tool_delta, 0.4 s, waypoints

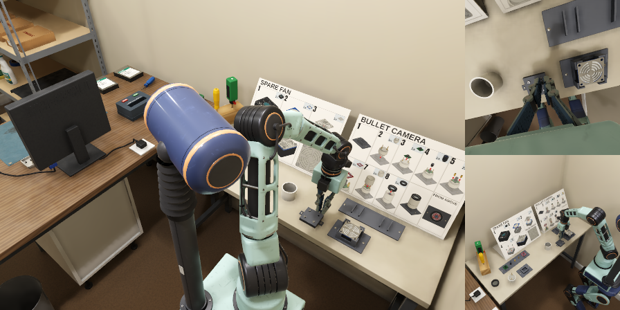R 302 948 803, 0 100 1, 78 0 -62, 8. Base. Camera 1008, -1 66 75, 100 1 0

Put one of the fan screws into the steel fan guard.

R508574476500500500498
